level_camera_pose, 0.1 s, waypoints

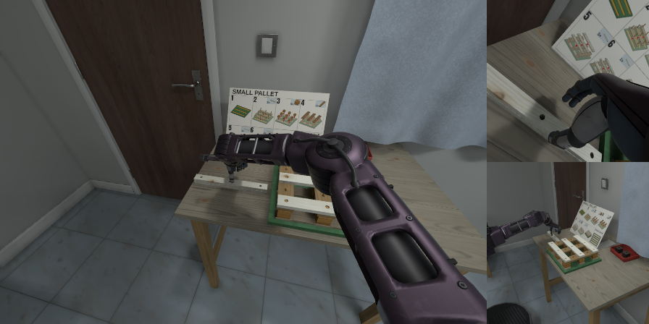R -33 443 496, 0 100 0, 20 0 98, 47, tips 13 9 105, 20 69 106, 5 69 105, -8 34 55, -18 33 50. Base. Camera 488, 0 62 79, 100 0 0
R492611374500600500520500598047t500500500i500500500m500500500r500500500l500500500 B500500500

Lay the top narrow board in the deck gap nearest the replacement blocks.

R488614374500600500519500598047t500499500i500501500m500501500r500500499 B500501500
